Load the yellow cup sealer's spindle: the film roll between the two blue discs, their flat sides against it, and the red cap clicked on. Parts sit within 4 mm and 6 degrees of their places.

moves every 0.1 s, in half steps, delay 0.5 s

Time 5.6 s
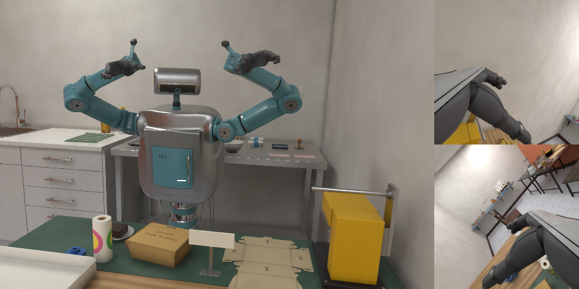C512 R422498523562513422422521442096t515488623i521606624m504606625e354526584 L528491508483527405407528525096t515512623i521394624m504394625e572521583

hold
R508512498501496494500t500505501i500495501m500495500 L494512501500506496500t500494501i500506501m500506500
R520534494504490486500 L487532501499516487500t500489501i500511501m500512500
R535556486509482478500t500504501i500494501m500495500 L480552502498526480500t500489501i500512501m500512500
R545572481512476470500t500504500i500496500m500495500 L475564503499532476500t500488500i500511500m500512500
R549582481513474464500t500506501i500497500m500499500 L474564505497534475500t500488500i500511500m500512500
R551586482513472464500t500515502i500492501m500496500 L474558505497534475500t500488500i500510500m500512500
R554586482513472464500t500504500i500498500m500498500 L473558502499534476500t500488500i500511500m500512500
R554584482513472464500t500496499i500502500 L473560502500534474500t500489500i500511500m500511500
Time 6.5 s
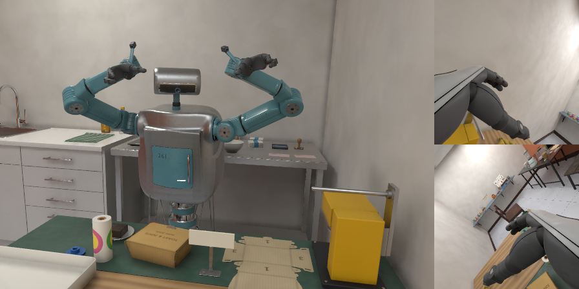C512 R425503522566510426426528438094t515493624i521601625m504602625e353529582 L526495509477527407412534532085t515504624i521404626m504403625e574524583

R552584481514472462500 L471564501498536473500t500492500i500505500m500505500
R552586481514472462500 L470566503499538471500t500498500i500504500m500504500
R551584482512474465500 L467566503499540471500t500502500m500501500
R548578483511476467500 L467566503497540470500t500495499i500507499m500503499
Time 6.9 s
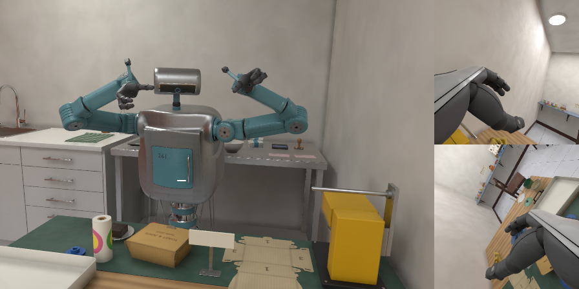C512 R437520519581498441450551430078t515503626i521593626m504598625e353545577 L520509510460532414430550551057t515489625i521417626m504418625e580542582

R541564488508480472500 L467566503497538470500t500498500i500501500m500501500
R530546490507486481500 L466566502497538470500t500494499i500503499m500502499e497542520
R516526493504492490500 L466564502497540470500t500501500i500498500m500500501
L466564502497540470500t500501500m500499500
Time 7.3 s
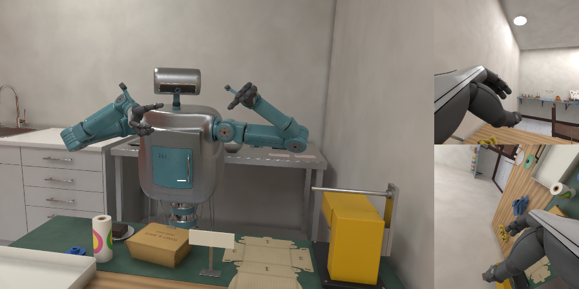C512 R449538516588479457482568429086t515496624i521597626m504597625e355567574 L512523511446541427458562566040t515481625i521426626m504426625e582562583

L465564504497538470500
L465564504497538470500
L466564502497538470500
L464566501497540470500
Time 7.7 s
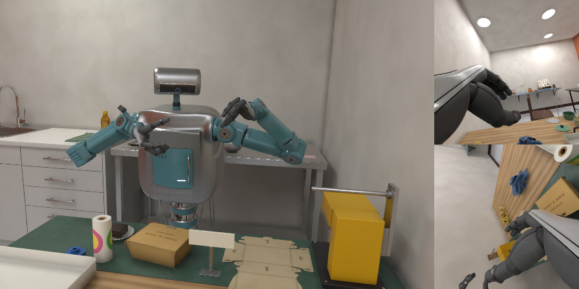C512 R457549513588466467503574432086t515496624i521597626m504597625e359583576 L505538512437553443493569572033t515477624i521430625m504428625e581576586

L461566502497540470500
L462566504497538470500
L462566504497538470500
L463566503497540470500
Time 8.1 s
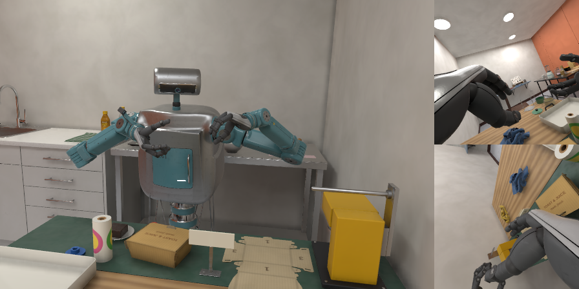C512 R457550513588465468504574432086t515496624i521597626m504597625e360584576 L497552513436566460528568568036t515479624i521428625m504427625e582577588

L466566502497540470500
L466568502497538470500
L465568504497538470500
L464568506497540470500
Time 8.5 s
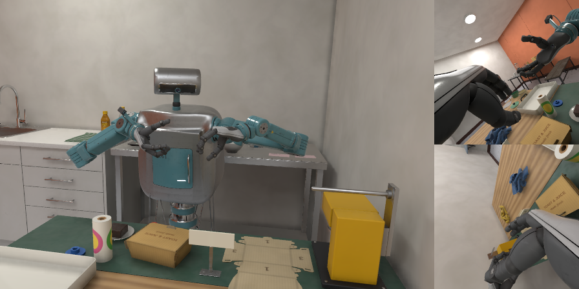C512 R457550513588465468504574432086t515496624i521597626m504597625e360584576 L489567514443579477560559554037t515479624i521428625m504427625e582568584

L465568504496540472500
L466570505496538472500
L469570504497538470500e440494434
L472570504497538470500
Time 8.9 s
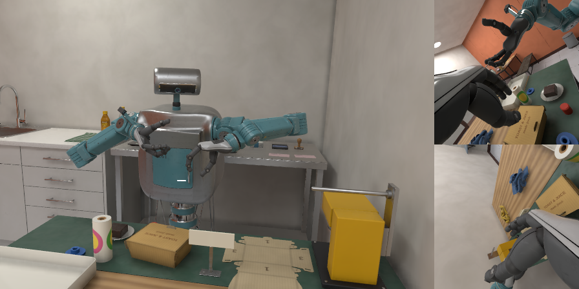C512 R457550513588465468504574432086t515496624i521597626m504597625e360584576 L482582515458590490584543532037t515479624i521428625m504427625e578545575

L476570501498536473500
L480568502497534475500
L486560503498526480500
L494548501499516487500
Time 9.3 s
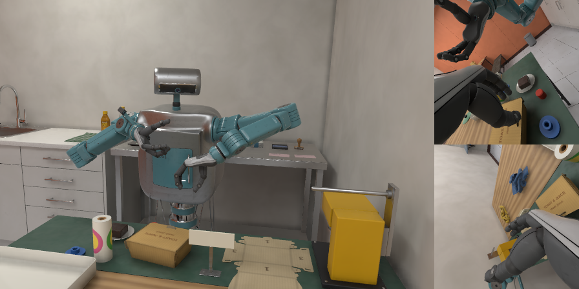C512 R457550513588465468504574432086t515496624i521597626m504597625e360584576 L475597516477597498597523505037t515479624i521428625m504427625e566537560

L500530500
hold
L500502500500500500500
hold
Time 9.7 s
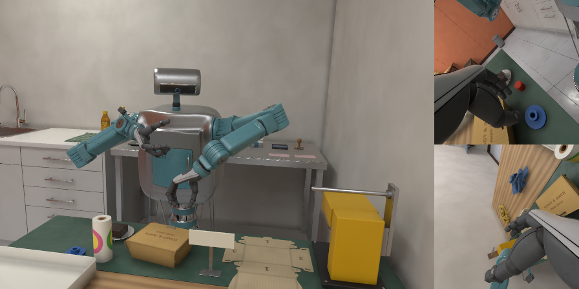C512 R457550513588465468504574432086t515496624i521597626m504597625e360584576 L471612517496600500598504478037t515479624i521428625m504427625e551537547

hold
L500512500
L500530500
L501548498
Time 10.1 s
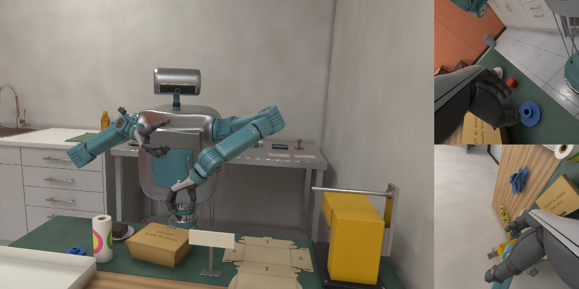C512 R457550513588465468504574432086t515496624i521597626m504597625e360584576 L471618517500600500596500474037t515479624i521428625m504427625e547539543

L501556498
L501554498
L500544500
L500534500
L500526500
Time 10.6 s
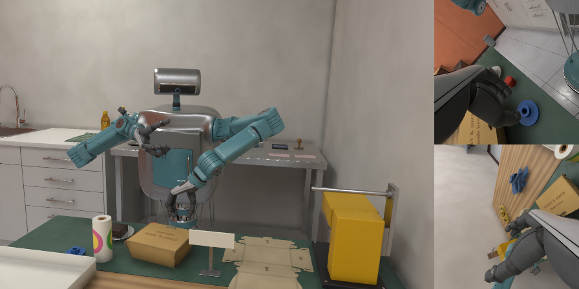C512 R457550513588465468504574432086t515496624i521597626m504597625e360584576 L471622517500600500597500474037t515479624i521428625m504427625e546540542

L500518500
hold
hold
hold
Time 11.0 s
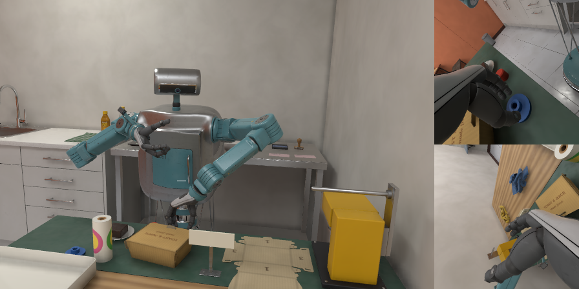C512 R457550513588465468504574432086t515496624i521597626m504597625e360584576 L471632517500600500597500474037t515479624i521428625m504427625e545547540

Lt500496500i500504500m500504500
hold
Lt500496500i500504500m500504500
Lt500497500i500504500m500504500
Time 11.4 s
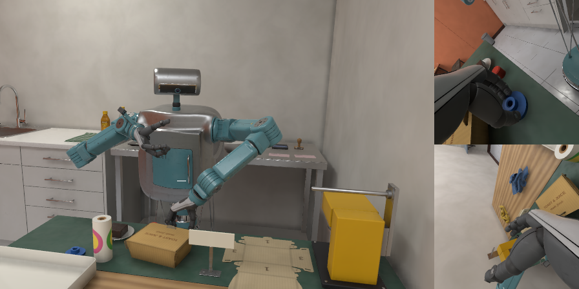C512 R457550513588465468504574432086t515496624i521597626m504597625e360584576 L471636517500600500597500474037t515479624i521428625m504427625e544549539

Lt500497500i500504500m500504500
Lt500497500i500504500m500504500
Lt500497500i500505500m500504500
Lt500496500i500505500m500504500
Lt500501500i500499500m500504500
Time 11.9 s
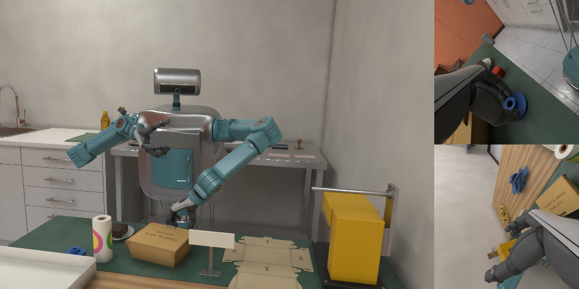C512 R457550513588465468504574432086t515496624i521597626m504597625e360584576 L471636517500600500597500474028t515475624i521432625m504431625e544549539

Lt500495499i500503499m500501500
Lt501485496i500509497m500503498
Lt501481495i499512497m500504498
L500484500t501483495
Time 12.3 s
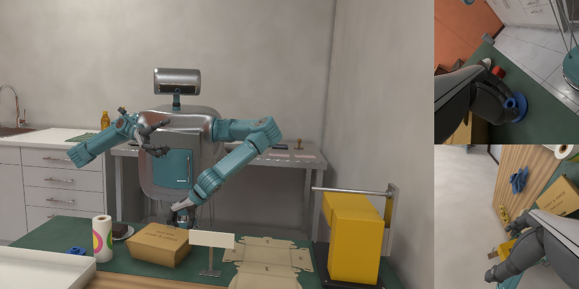C512 R457550513588465468504574432086t515496624i521597626m504597625e360584576 L471635517500600500597500474021t516472624i521437626m504436625e544549539

L500460500502498501500t501483495i499512496m500506498
L508440505508488505500e528472520
L521430515519474512500t502482494i500513495e550476533
R502500501 L538432526525464516500m501506498e573482550
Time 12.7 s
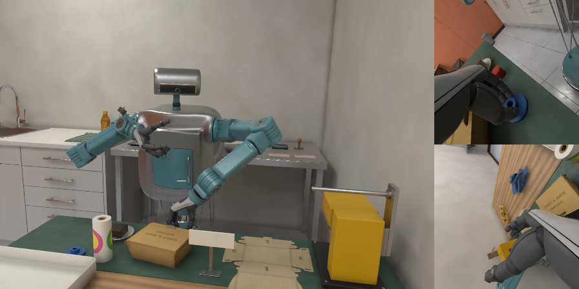C512 R457550513588465468504574432086t515496624i521597626m504597625e360584576 L471635517500600500597500474018t516471624i521438625m504437625e544549539

Re501500503 L550440536530460516500t502481494e583496564
L555448544530460516500t502480493i498513495m500507497
L555452544530460516500t503478493i498514495m500508497
L553446540530460516500t503476491i498516494
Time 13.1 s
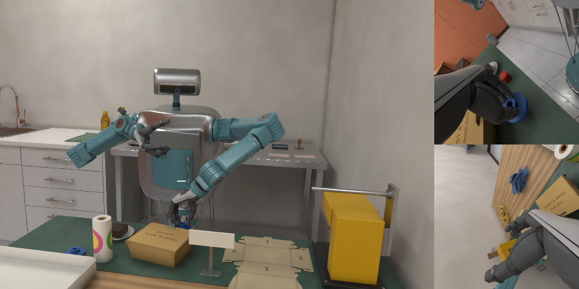C512 R457550513588465468504574432086t515496624i521597626m504597625e360584576 L472626518497600504598504480017t515470624i521439625m504437625e547545541

L549440538530460516500i499516494
L538432530530462516500
L528426520530462516500t503477492
L517420511531460515500
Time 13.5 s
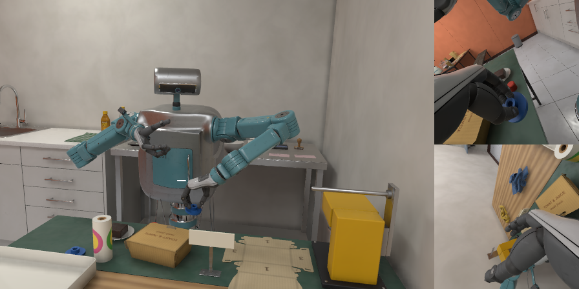C512 R457550513588465468504574432086t515496624i521597626m504597625e360584576 L482613526481596522598517512017t515470624i521439625m504437625e564544555

L508416503530460516500
R504516505505496496500 L500416496530460516500
R509540513515490491500 L495418492530460516500
R516564519524484484500e493532519 L490418489530460516500
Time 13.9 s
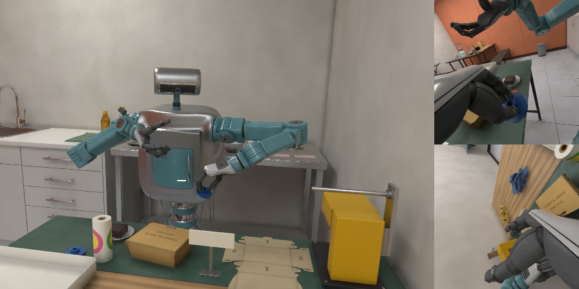C512 R457550513588465468504574432086t515496624i521597626m504597625e360584576 L491599534461586533587523544017t515470624i521438625m504437625e580554576

R522582528532478480500 L487418487530460516500
R529584537535474477500 L487422487530460516500
R537574547536474476500 L485424486529462518500
R543532553536476476500 L486436489524468515500
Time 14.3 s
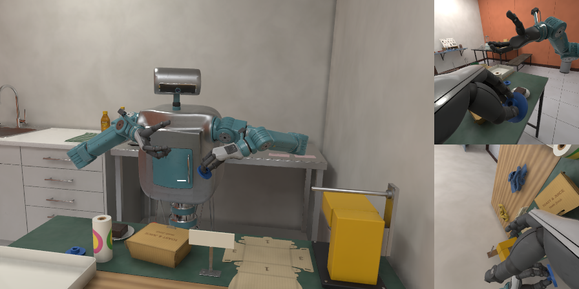C512 R458552514588464469507575435086t515496624i521597626m504597625e360585576 L491581534441573535567519572017t515470624i521438625m504437625e583567586

R543478553534476479500 L490452494517478511500
R533452542527480484500 L494472494508488505500
R522458528519486488500 L498488496503494502500
R512476515511492493500
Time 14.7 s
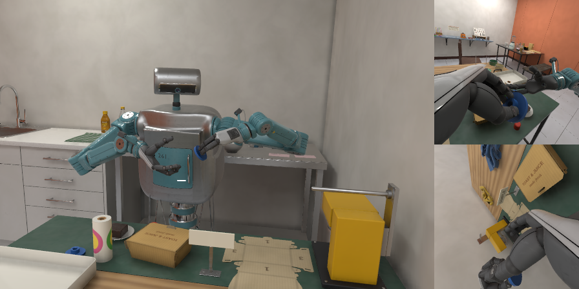C512 R463569521587458474529586457086t515496624i521597626m504597625e359593581 L488563532424558529541508591017t515470624i521438625m504437625e583567587

R506490506
hold
hold
R503498499t500501500i500501500
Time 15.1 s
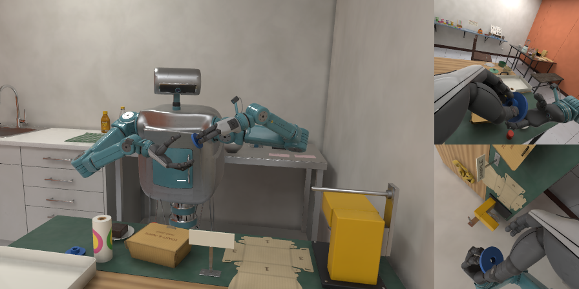C512 R471565531584451476546587483086t515496624i521597626m504597625e362595581 L486554530417550523527501596017t515470624i521438625m504437625e583563585

R515492498499500497500t500505500i500497500m500495500
R529486495499502494500t500505500e523496486
R532484494t500505500m500495500
R529484492t500505500i500497500m500495500
R523486493t500505500i500497500m500495500
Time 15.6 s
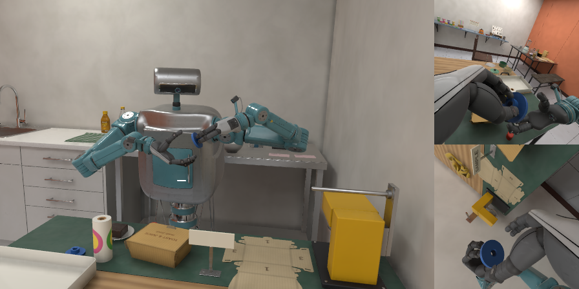C512 R472563533583450477548587487086t515496624i521597626m504597625e363594579 L486554530416550523526501596017t515470624i521438625m504437625e583563585

R519488496t500505500i500497500m500495500
R511494497t500505500i500497500m500495500
R503498499501500498500t500504500i500497500m500495500
R500500500t500504500i500497500m500495500
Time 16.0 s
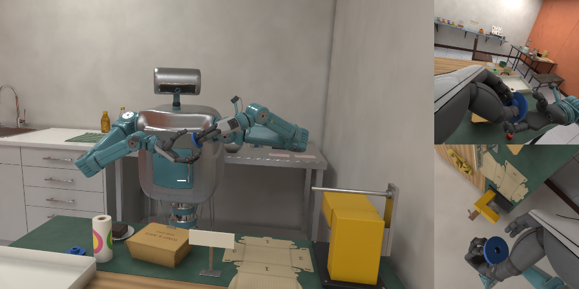C512 R477560532582448476550585486077t515501624i521594626m504592625e367593577 L486554530416550523527501596017t515470624i521438625m504437625e583563585

Rt500504500i500497500m500495500
Rt500504500i500497500m500499500
Rt500504500i500497500m500501500
Rt500499500i500497500
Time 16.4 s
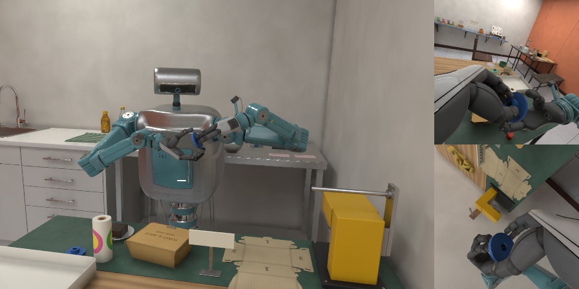C512 R481558531582448476550585486066t515507624i521591626m504586625e372592574 L486554530416550523527501596017t515470624i521438625m504437625e583563585

Ri500497500
Ri500497500 Lt501477491m501508496
Ri500496500
Ri500501500
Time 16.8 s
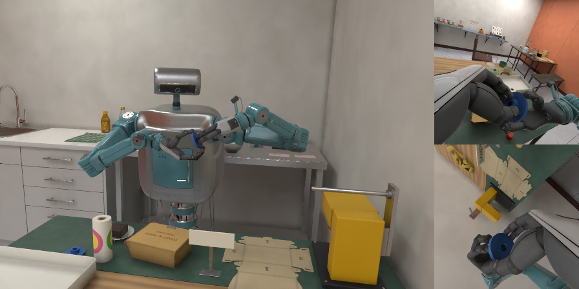C512 R481558531582447476551585487058t515512624i521587626m504582625e372592575 L486554530416550523527501596017t516470624i521438625m504437625e583563585

Rt500510499i500496499m500497499
Rt501519498i500489499m500493499
Rt502525495i500484498m500491498
Rt502523496
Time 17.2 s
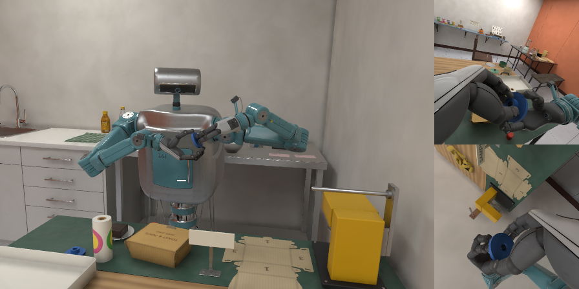C512 R481558531582447476551585487057t515511624i521583626m504583625e372592575 L486554530416550523527501596017t515470624i521439625m504438625e583563585

Rt502525495i499483497m500489498
L500500500
Rt501525495i499483498 Le498514496
hold
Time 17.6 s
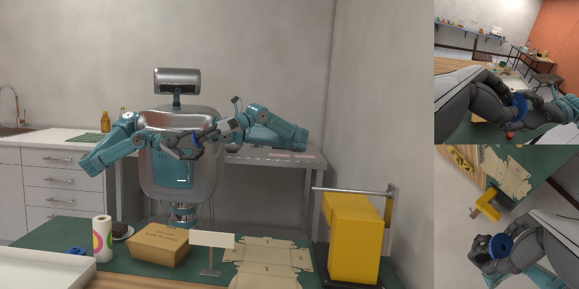C512 R481558531582447476551585487052t515514624i521582625m504582625e372592575 L486554530416550523527501596017t515470624i521439625m504437625e583563585

Le495520490
Le492524486
Le491526485
Le493526489
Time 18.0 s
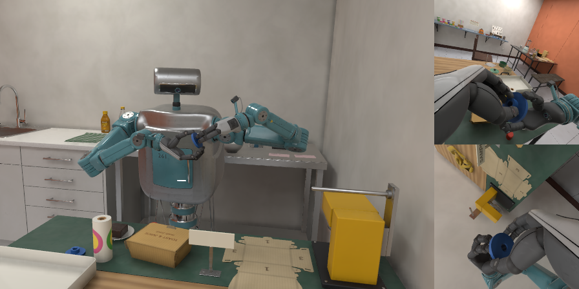C512 R481558531582447476551585486051t516515624i522581625m504581625e372592575 L486554530416550523526501596017t515470624i521439625m504437625e583563585

Le491528487
Le487536483
Le482542477
Le474548470
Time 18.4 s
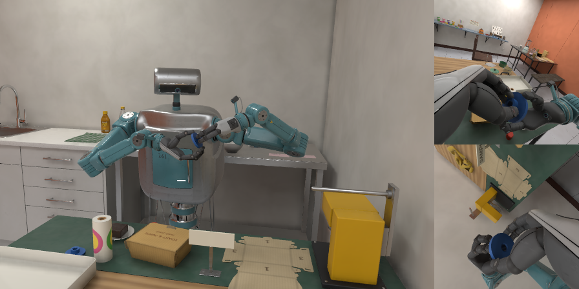C512 R481558530582447476551585486051t515515624i522581625m504581625e372592575 L486554530416550523527501596017t515470624i521439625m504437625e582568583

Lt502482495i500512496m500506498e471546470
R500498500 Lt501494499i500504499m500502500
R503498499 L503500499t500501500i500499500m500499500
hold
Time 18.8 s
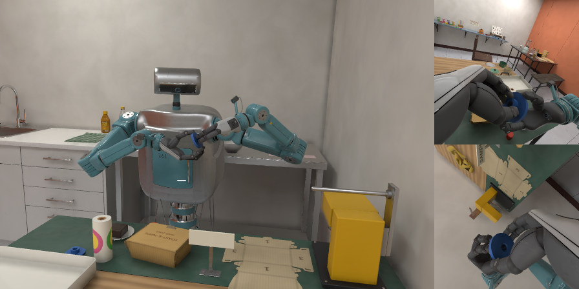C512 R481558531582447476551585486051t515515624i522581625m504581625e372592575 L486554530416550523526501596017t515470624i521439625m504437625e580574579

R503498499 L503498499t500501500i499498500m500498500
R503498499 L503498499t500502500i499498500m500497500
R499500497 L503498499t500505500i500493500m500494500
R481516488501504506500 Lt500511500i500488500m500489500
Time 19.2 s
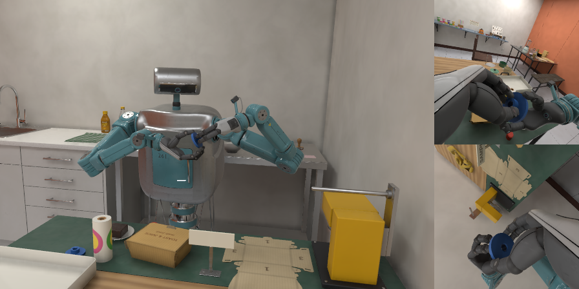C512 R481557530582447476551585487051t515515624i522581625m504581625e372592575 L486554530416550523526501596019t515471624i521438625m504437625e575582574

R458532476503510511500 Lt500515500i500484500m500485500
R432524462505514515500 L500498500t500517500i500483500m500483500
R413506450507518516500 L506496499t500514500i500486500m500486500
R406484446506520518500 L519488493m500491500
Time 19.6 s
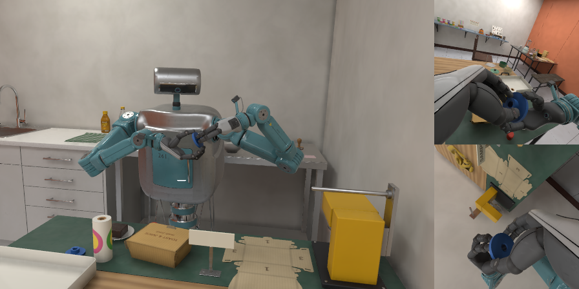C512 R481557530582447476551585487051t515515624i522581625m504581625e372592574 L487553530416550523527501596024t515474624i521435625m504434625e575582574

R406468446507518519500 L524482489
R408458447507518519500 L496490488
R410454448506520520500 L454506490e502468485
R408452447506520520500 L417522493e493466470
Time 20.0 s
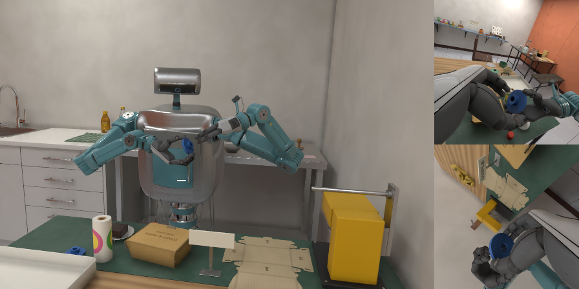C512 R471562524584455468542589485051t515515624i522581625m504581625e366591576 L487553529416550523527501596060t515491624i521416626m504416625e575582574

R410450448506518518500 L398534493498502499500e472488447
R411448449506518518500 L394538493494504494500e443518422
R413448450507520519500 L392536492486508489500
R414448449507520519500 L397534492476516478500
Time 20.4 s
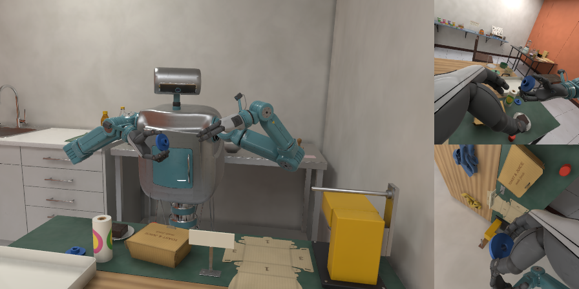C512 R451556512583469455527595485051t515515624i522581625m504581625e356581577 L488551527416550523527501596072t515497624i521410626m504410625e575580574

R417448451506518518500 L403530489469522471500
R425454458504516517500 L410528486465524466500
R438462464503514514500 L413528484465524466500
R458474474504512509500 L416528480465524466500
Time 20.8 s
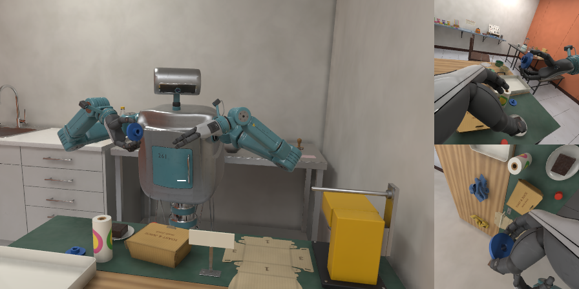C512 R431545500580483442512598486051t515515624i522581625m504581625e350567577 L467558525419553523529502596072t515497624i521410626m504410625e569577563

R475486484 L420528476465524466500
R488494493 L426528475465524469500
R497498498500502500500 L433526472469522471500
L446522473473516476500
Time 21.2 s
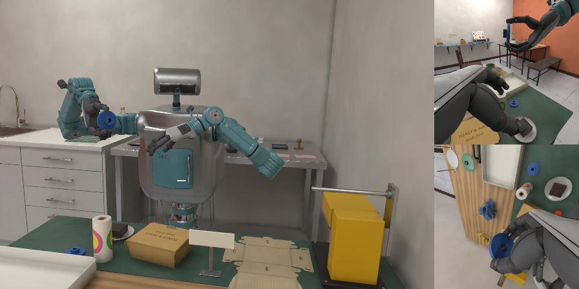C512 R414535490574495432497599490051t515515624i522581625m504581625e351554577 L447566522437575521546515587072t515497624i521410626m504410625e549580545

L459518479479512480500
L472514485485510486500
L481508488491508492500
L489506491493504496500
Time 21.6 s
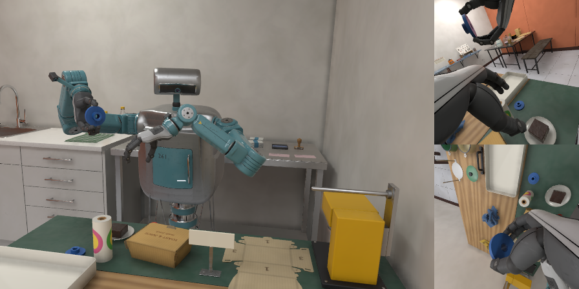C512 R409533487571498430494599491051t515515624i522581625m504581625e352549576 L431573517460591509566521572072t515497624i521410626m504410625e530575535

L491504492493504496500
L491504492494504494500
L491504492496502495500
L491506492495502497500
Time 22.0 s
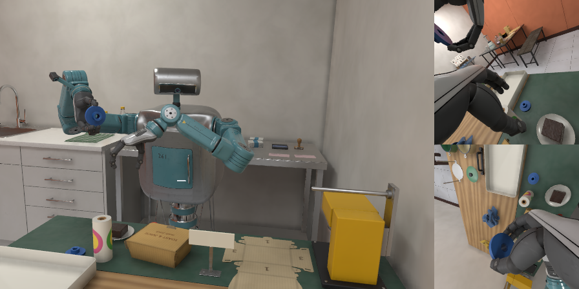C512 R409533487570498429494599491051t515515624i522581625m504581625e352549576 L424576512474597499575521563072t515497624i521410626m504410625e519571532

Ri498484498m502490499 L491506492493504496500
L491504492494504494500
L490504494496504495500
L492504495496504495500
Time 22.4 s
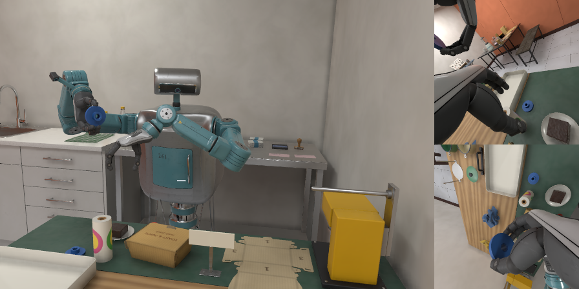C512 R409533487570498429494599491051t515515624i522581625m504581625e352549576 L422577510478597496578521560072t515497624i521410626m504410625e516570532

L490506489493504493500
L479516473485510486500
L468528457476518478500
L468536445469522471500
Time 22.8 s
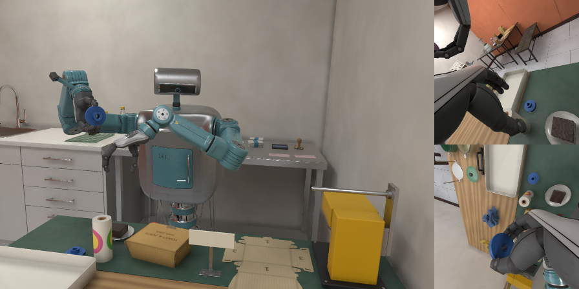C512 R409533487570498429494599491052t515515624i521581625m505581626e352549576 L420578508481598492580520557072t515497624i521410626m504410625e514569532

L474542439465524466500
L483550440465524466500
L492556448469522471500
L499554464478516479500
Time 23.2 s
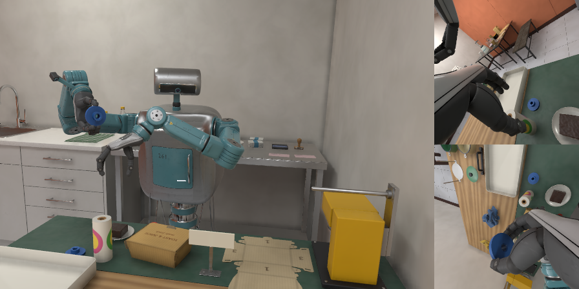C512 R409533487570498429494599491052t515515624i521581625m505581626e352549576 L417581503489598485585517550072t515497624i521410626m504410625e510568531

L501544479486508489500
L501524491493504496500
hold
hold
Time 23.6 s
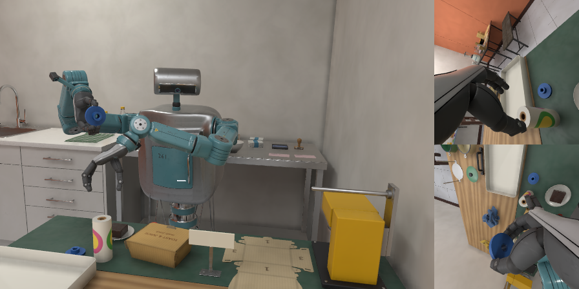C512 R409533487570498429494599491052t515515624i521581625m505581626e352549576 L413591490507592462595505531072t515497624i521410626m504410625e500565532

hold
L503528492e502506501
L504554486
L504568482
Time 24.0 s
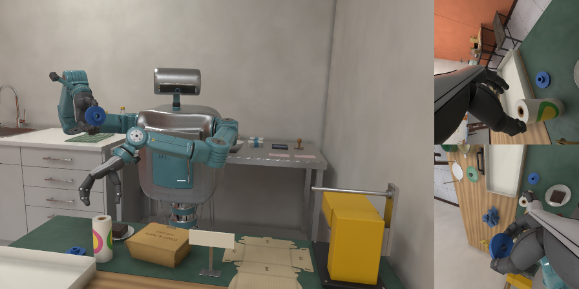C512 R409533487570498429494599491052t515515624i521581625m505581626e352549576 L413598485512587453597500525072t515497624i521410626m504410625e498568532

L505570480498500499500
L505568480
L504562482
L504552486
L502540489
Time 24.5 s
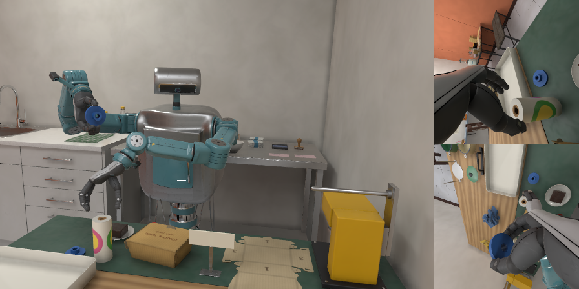C512 R409533487570498429494599491052t515515624i521581625m505581626e352549576 L413604484512588453597500525072t515497624i521410626m504410625e499570533

L501522494
hold
L500500500
hold
